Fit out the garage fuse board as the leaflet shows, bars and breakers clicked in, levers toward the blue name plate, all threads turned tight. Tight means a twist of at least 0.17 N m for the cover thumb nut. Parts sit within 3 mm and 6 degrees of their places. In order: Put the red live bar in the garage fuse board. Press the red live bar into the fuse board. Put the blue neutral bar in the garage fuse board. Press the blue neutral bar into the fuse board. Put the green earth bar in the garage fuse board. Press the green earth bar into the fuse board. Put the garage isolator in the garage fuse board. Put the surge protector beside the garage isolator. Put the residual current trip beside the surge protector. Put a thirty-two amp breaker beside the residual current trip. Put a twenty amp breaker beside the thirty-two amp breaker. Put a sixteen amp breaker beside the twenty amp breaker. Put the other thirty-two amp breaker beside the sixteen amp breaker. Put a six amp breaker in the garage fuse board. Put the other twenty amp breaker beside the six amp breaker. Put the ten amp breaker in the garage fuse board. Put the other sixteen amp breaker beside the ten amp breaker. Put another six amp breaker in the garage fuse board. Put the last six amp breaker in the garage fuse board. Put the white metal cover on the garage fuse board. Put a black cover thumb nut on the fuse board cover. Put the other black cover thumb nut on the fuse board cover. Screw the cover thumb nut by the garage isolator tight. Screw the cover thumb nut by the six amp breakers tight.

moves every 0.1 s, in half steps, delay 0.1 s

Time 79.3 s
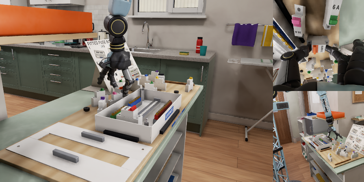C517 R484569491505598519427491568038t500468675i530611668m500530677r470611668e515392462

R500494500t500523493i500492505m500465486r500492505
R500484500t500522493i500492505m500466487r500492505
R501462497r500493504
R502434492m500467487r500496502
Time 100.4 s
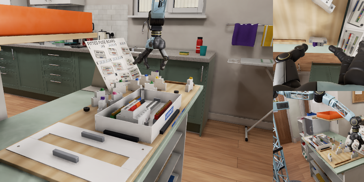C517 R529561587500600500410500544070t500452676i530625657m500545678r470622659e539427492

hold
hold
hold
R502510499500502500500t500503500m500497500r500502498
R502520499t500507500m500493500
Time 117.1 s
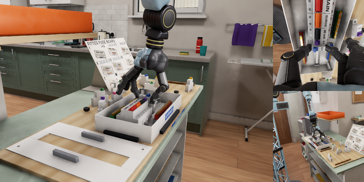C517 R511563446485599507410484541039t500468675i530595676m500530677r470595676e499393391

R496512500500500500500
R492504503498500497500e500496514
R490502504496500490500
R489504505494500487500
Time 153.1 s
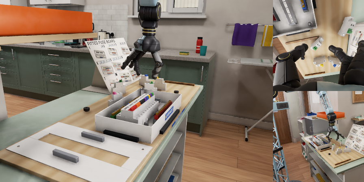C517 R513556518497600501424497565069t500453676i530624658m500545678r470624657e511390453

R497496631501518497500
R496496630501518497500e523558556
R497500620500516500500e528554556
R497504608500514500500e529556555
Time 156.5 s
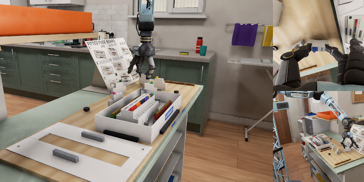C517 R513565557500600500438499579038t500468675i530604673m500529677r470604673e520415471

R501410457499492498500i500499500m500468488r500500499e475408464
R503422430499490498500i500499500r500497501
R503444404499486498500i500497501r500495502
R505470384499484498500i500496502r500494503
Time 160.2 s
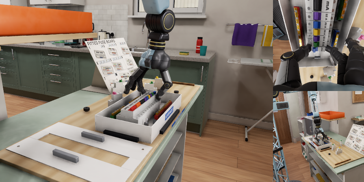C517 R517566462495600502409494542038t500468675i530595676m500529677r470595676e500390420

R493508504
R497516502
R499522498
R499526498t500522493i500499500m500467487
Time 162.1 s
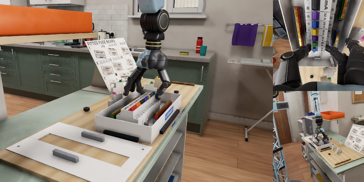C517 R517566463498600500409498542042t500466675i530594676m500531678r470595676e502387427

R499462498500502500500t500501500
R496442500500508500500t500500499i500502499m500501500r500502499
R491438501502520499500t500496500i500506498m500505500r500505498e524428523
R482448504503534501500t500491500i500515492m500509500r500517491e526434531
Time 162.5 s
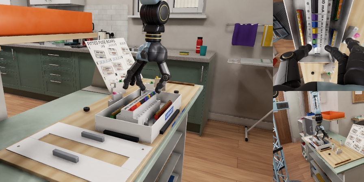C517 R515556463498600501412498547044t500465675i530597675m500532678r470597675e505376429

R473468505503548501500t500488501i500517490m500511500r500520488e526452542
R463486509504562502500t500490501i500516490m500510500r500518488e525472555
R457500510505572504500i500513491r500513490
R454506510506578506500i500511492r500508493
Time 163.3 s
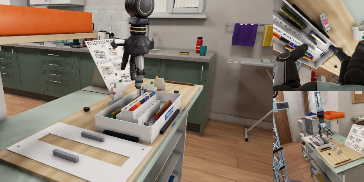C517 R499553467497599511491489599069t500453676i530623658m500545678r470624657e511370441

R451504509505580511500
R455504507505574511500i500502498r500500499
R458504505505568511500
R462504507505560511500r500501499
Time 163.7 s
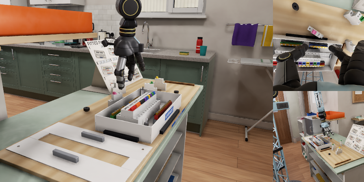C517 R490554468497599515544488589069t500453676i530623659m500545678r470623658e509372438

R468506508505552511500
R474510507504544510500
R479516504503536508500
R483524503501526506500
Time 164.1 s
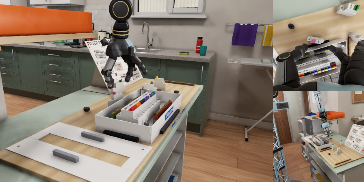C517 R484556470496598518571490569069t500453676i530623659m500545678r470625657e506376433

R489528502500516504500
R496526500
R500516500
R500506500
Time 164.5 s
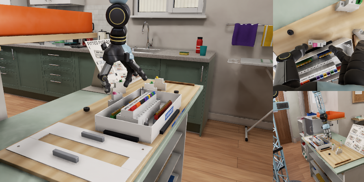C517 R482561470496598519576491564069t500453676i530623659m500545678r470625657e505381433

hold
hold
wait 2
R500508500t500504500i500502498m500497500
R500520500t500507500m500493500
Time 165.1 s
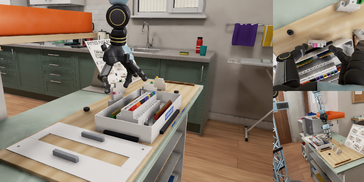C517 R482561470495598519576491564068t500453676i530623659m500545678r470625657e505382432

R500534500502500499500t500510500m500490500
R500538500t500512500m500489500
R500532500t500504500m500498500
R500520500t500509498i500501499m500488497r500497503
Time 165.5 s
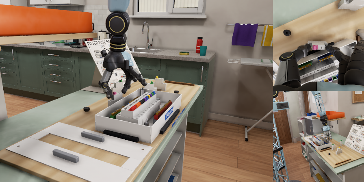C517 R482568470496598519576490564047t500464676i530622660m500534678r470625657e503388432

R500508500500500500500t500502499i500503497m500499500r500500501
Rt500504500m500501501
Rt500510497i500502498m500485496r500499501
Rt500521493i500498502m500468488r500495504
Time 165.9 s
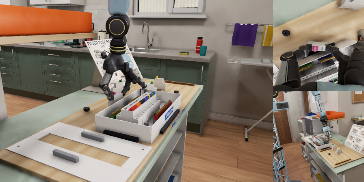C517 R482569470496598519576491564042t500467675i530621660m500532678r470624658e503389432

Rt500528489i500494505m500457481r500492507
Ri500492506m500459482r500492506
Rt500528490i500492506m500458482r500492506
Ri500494504r500492506
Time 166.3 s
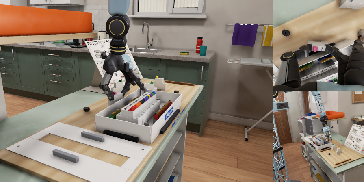C517 R482569470496598519576491564038t500469675i530613667m500530677r470614666e503389432

Ri500494504m500459482r500492505
R500496500t500527491i500494504r500492505
R500484500t500526491i500494504m500460483r500495503
R498462501i500496502r500494503
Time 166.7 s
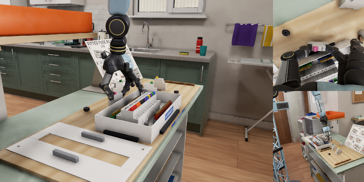C517 R482568470496598519576490564038t500469675i530606672m500530677r470605672e503388432

R500436500
R502416499500496500500t500525491i500499500m500462484r500496502
R503404498499492498500i500497502m500462485r500496502e527408509
R506400499498486497500i500495502m500463485r500496502e535402518
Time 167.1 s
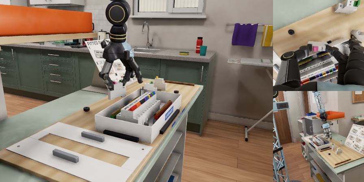C517 R483553470496598519574490566038t500469675i530603673m500530677r470600674e506374431

R512398500498478497500i500496502e543400527
R522408501497466495500t500524492r500497501e548406536
R531422500496454493500i500497501
R539444502495442492500
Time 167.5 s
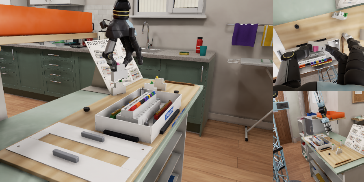C517 R486535469495598517558490581038t500469675i530598675m500530677r470595676e515355437

R545468500493430493500
R550486502493422493500i500498501r500499500
R554492499492420495500
R554492499493420497500
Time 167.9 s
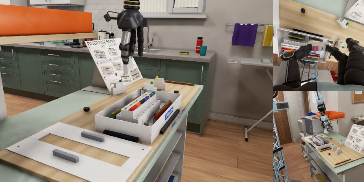C517 R496530469492599509509491599038t500469675i530595676m500530677r470594676e524348448

R554494499493420500500m500464486
R552494500494420501500
R553494502495422503500
R552496500496424505500e532492539
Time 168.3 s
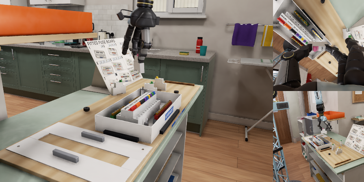C517 R506529469489599500454494589038t500469675i530594677m500530677r470594676e532345459

R551502499496426505500e515500521
R546516497496432505500e493516504
R539536499496442505500e470538493
R534560498499456506500e453562489
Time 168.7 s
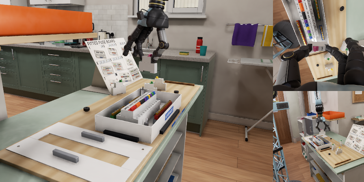C517 R515532469486599492419493558038t500469675i530594677m500531677r470594676e530348460

R525578499499468506500e447584491
R517588501499478503500e448594492
R509586504501486502500
R506578501501494502500
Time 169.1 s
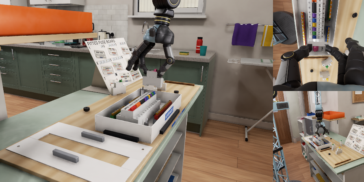C517 R519548469486598488410492542038t500469675i530594677m500531677r470594676e521366459

R504564500500498500500
R503548501
R501530502
R500516500
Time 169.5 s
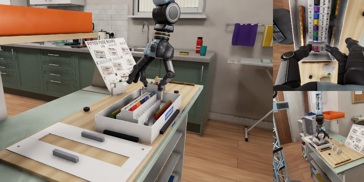C517 R520559469486598488409492541038t500469675i530594677m500531677r470594676e517377460

hold
R502500499501500502500
R500500500t500523492m500465486
hold
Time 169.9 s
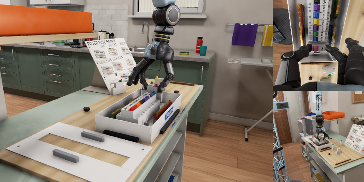C517 R520560469485598488409491541038t500469675i530594677m500531677r470594676e516378459

hold
hold
hold
R500504488502500503500
R502512480501500506500
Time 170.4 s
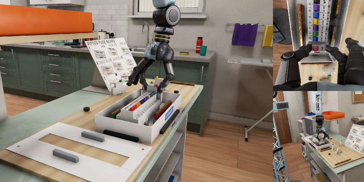C517 R520560469484598489409490541038t500469675i530594677m500531677r470594676e515378458

R504518481504500510500
R505518492505500508500
R505518497504500507500
R502514499
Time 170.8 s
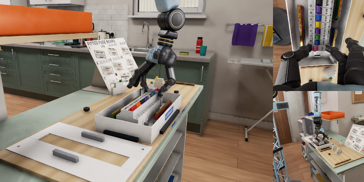C517 R520564466479597491410484541038t500469675i530594677m500531677r470594676e511384452

R497510502500500500500
R490504504498500497500
R489504502495500492500
R490504504494500487500
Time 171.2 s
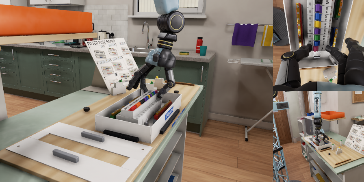C517 R519565467482598490410487541038t500469675i530594677m500530677r470594676e512385454

R492510503496500490500
R496518500
R497524499
R496526498t500524492m500462485
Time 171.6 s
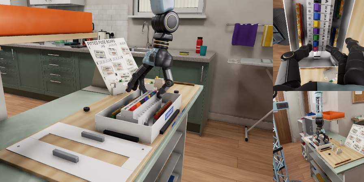C517 R519566467486598489409492541038t500470674i530594677m500531677r470594676e515384459

R494526499t500525491m500460483
Rt500526491m500458482
R497516499t500527491
R497504499m500458482
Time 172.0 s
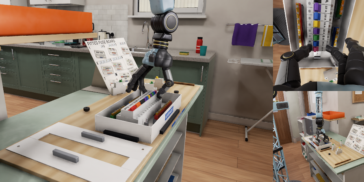C517 R519566467487598488409493541038t500469674i530594677m500531677r470594676e515384460

R498498501
R500494500
R500492500
hold
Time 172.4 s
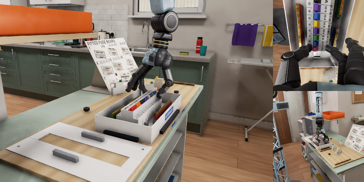C517 R519566467486598488409492541038t500469675i530594677m500530677r470594676e515383459

Rt500527490m500460483
Rt500525491m500462484
Rt500524491m500463485
R500496500t500513496m500480494
R500498500t500501500m500499500
R500494500t500499500m500501500
R500482500e501484494
R500470504500494500500t500500499e503472493
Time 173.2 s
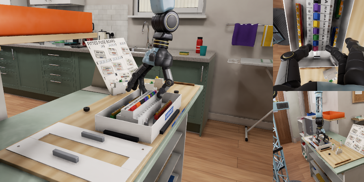C517 R519565467486598488409492541043t500466676i530594677m500532678r470594676e515382459

R503460512503484501500t500499500i500502499m500501500r500502499e507462496
R506464525506470501500t500495500i500504498m500505500r500504498e508466497
R507474538508456502500t500491500i500516491m500509500r500517491e504480495
R508488547508442502500t500488500i500517491m500511500r500520489e499496494
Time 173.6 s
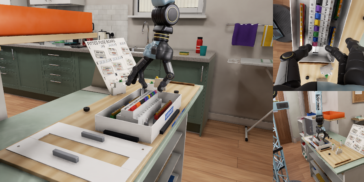C517 R519558470486598489404490527047t500464675i530597675m500535678r470597675e516376457

R508494559510432501500t500490500i500516490m500509500r500516490
R509498563510424501500i500515489r500513490
R511498566511420503500i500511491r500510492
R512498568511420503500t500498501i500508493
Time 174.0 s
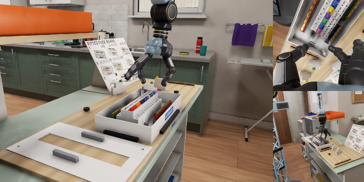C517 R521556482490599489403488478067t500454675i530619662m500545678r470618662e515377457

R514498567511420503500r500504497
R509498567510420501500i500502498
R512498568508418502500r500501499
R512498568507418500500
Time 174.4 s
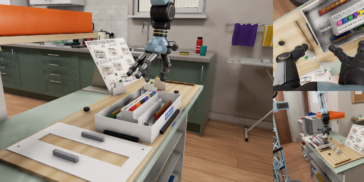C517 R523556495494599491431490429069t500452676i530624657m500545678r470624657e515381458

R513498570507420500500i500501500
R509498567506420501500
R509498567506420501500
R511498566504420500500
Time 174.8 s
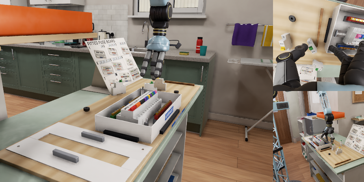C517 R526556509497600492481492402069t500452676i530625657m500545678r470624657e516384462

R512498568504420500500
R509498567502418499500e518512533
R509498567502420499500e519512535
R510496565501422497500e520508532
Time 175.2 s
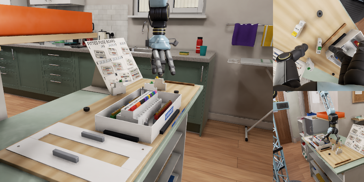C517 R528555523502600494538493408069t500452676i530625657m500545678r470624657e520387468

R511498559501428497500e518510529
R510498553501434497500
R508498547500442500500
R505500542500450500500
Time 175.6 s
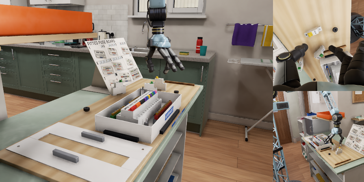C517 R530555534506600495577492437069t500452676i530625657m500545678r470624657e523389474

R506506536499458498500
R505514527499466498500
R503524520500476500500
R502528511500486500500
